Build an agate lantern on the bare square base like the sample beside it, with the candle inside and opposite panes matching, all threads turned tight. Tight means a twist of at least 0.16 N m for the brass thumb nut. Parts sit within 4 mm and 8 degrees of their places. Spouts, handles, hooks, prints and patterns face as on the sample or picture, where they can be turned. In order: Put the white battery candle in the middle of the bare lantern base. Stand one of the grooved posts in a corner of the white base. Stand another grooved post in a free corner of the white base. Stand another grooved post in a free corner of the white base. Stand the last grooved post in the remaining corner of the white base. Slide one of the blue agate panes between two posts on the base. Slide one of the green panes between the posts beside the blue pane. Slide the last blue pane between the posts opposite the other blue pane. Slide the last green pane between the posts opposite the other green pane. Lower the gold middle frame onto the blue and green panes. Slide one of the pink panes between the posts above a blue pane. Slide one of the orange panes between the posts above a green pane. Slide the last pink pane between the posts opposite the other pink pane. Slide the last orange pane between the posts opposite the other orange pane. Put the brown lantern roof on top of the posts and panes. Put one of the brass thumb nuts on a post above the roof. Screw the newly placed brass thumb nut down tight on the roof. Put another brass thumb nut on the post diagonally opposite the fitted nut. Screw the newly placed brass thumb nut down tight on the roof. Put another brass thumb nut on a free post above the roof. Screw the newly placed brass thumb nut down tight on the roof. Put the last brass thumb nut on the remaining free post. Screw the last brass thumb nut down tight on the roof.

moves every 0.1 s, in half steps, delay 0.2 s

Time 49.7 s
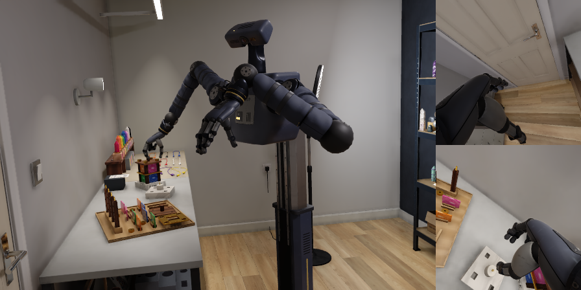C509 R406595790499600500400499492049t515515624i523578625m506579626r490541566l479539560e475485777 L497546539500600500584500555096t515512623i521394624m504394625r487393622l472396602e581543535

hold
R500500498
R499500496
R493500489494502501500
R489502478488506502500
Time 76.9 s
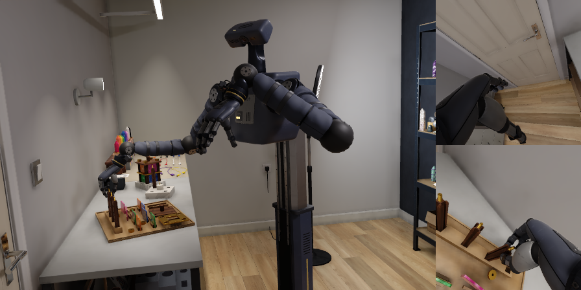C509 R367620699500600500410500456004t515532624i516558625m506544567r490540559l479540553e460575745 L497546539500600500584500555096t515512623i521394624m504394625r487393622l472396602e582543535

R500478500i502485495m500500497l500501498
R500468500
R500452500m500501498r500501499l500501499
R499438504
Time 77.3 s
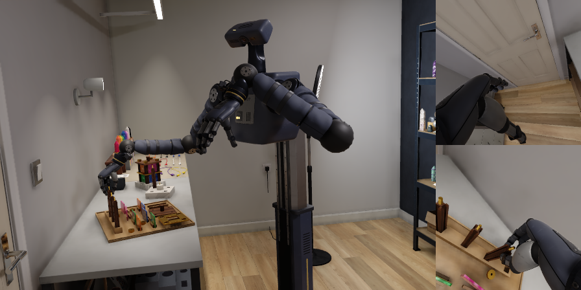C509 R367616699500600500410500456004t515532624i516558625m506545564r490541557l478541551e460574746 L497546539500600500584500555096t515512623i521394624m504394625r487393622l472396602e582543535

R505430521500502500500
R516434548500506500500r499502499
R527452576500510498500
R532474595498512498500
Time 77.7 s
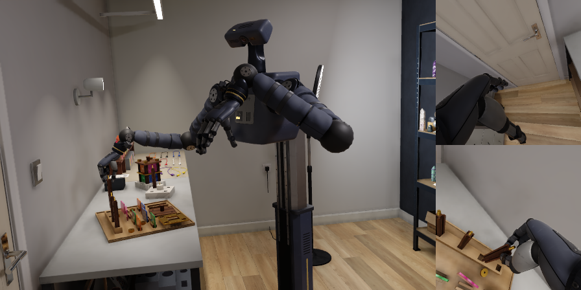C509 R368602704499600500409499458005t515533623i516558625m506546563r490542556l478542551e459570752 L497546539500600500584500555096t515512623i521394624m504394625r487393622l472396602e582543535

R532492601498516500500
R531504603500518500500e558504536
R534510601502518498500
R534510601502518498500
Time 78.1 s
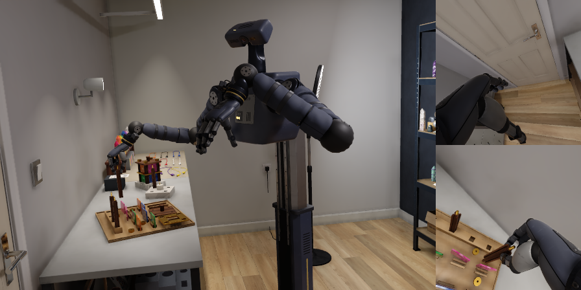C509 R375599726499600499405499469005t515533623i516558625m506546563r490543556l478542551e471568763 L497545540500600500584500555096t515512623i521394624m504394625r487393622l472396602e582543535

R532510601500518500500
R532510601500520500500
R533510603502520498500
R533510603502518498500
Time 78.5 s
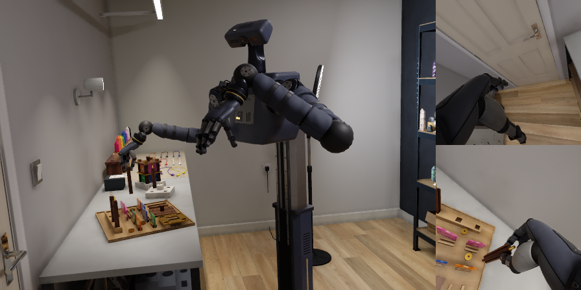C509 R382601748500600499401499483005t515533623i516558625m506546563r490543556l478542551e483569767 L497546539500600500584500555096t515512623i521394624m504394625r487393622l472396602e582543535

R532510601500518500500
R532510599500518500500
R532510599502518500500
R532510601502516500500
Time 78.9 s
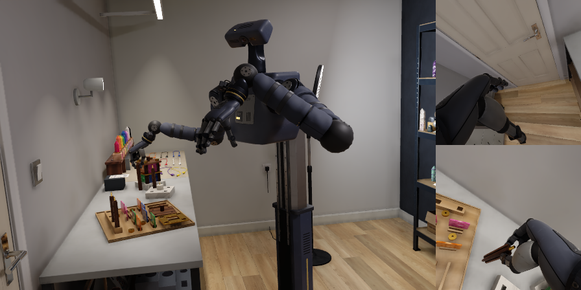C509 R390603771500600499400500497004t515533623i516558625m506546563r490543556l478542551e492569769 L497546539500600500584500555096t515512623i521394624m504394625r487393622l472396602e582543535

R531514593500512500500
R526518578500508500500
R519522557502506498500
R510524534
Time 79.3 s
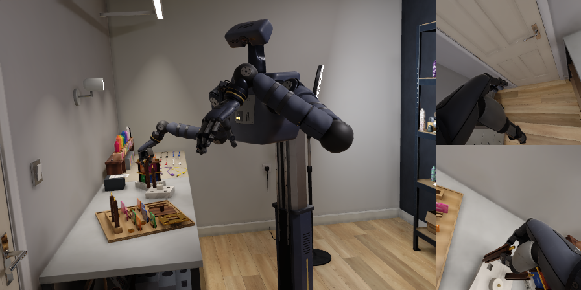C509 R396606791499600499400500506004t515533623i516558625m506546563r490543556l478542551e496569770 L497545540500600500584500555096t515512623i521394624m504394625r487393622l472396602e582543535

R504518517
hold
hold
R500500498
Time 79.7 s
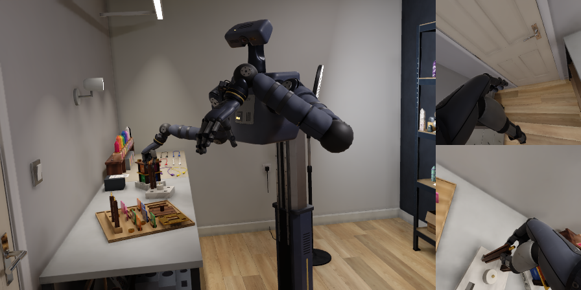C509 R398610796500600500400500508004t515533623i516558625m506546563r490543556l478542551e496569770 L497546539500600500584500555096t515512623i521394624m504394625r487393622l472396602e582543535

hold
R500502500500502502500
R498504500499504506500t503515496
R498506500499504506500
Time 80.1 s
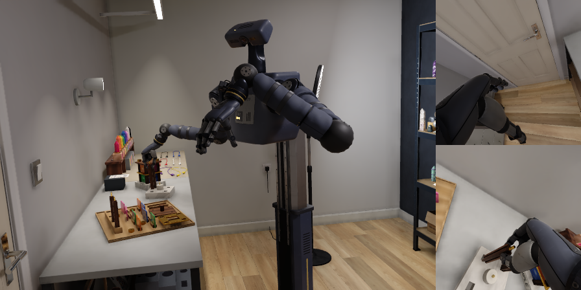C509 R398610796500600500400500508004t515533623i516558625m506546563r490543556l478542551e496569770 L497546540500600500584500555096t515512623i521394624m504394625r487393622l472396602e582543535

R500510500499502504500
R502514500500502502500
R500514500
R500512500
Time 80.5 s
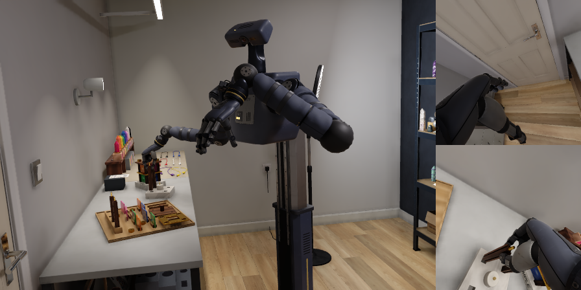C509 R397612796497600500401497511005t516532624i516558625m506546563r490543556l478542551e497571769 L497546539500600500584500555096t515512623i521394624m504394625r487393622l472396602e582543535

R500510500
R502510500
R502510500500500500500
hold
